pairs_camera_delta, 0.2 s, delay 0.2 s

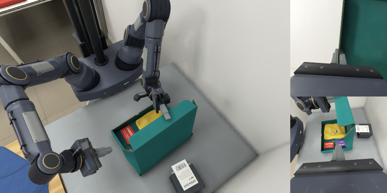R -137 199 674, 59 3 81, 55 72 -42, 0. L 90 86 726, 31 71 -64, 10 64 76, 2. Base. Camera 985, 0 -51 -86

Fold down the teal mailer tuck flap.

R: position x=+0 y=+0 z=+0 grip=+4 | L: position x=+1 y=+5 z=+5 rotation rx=-12.2 ry=+6.2 rz=-3.1 grip=-2
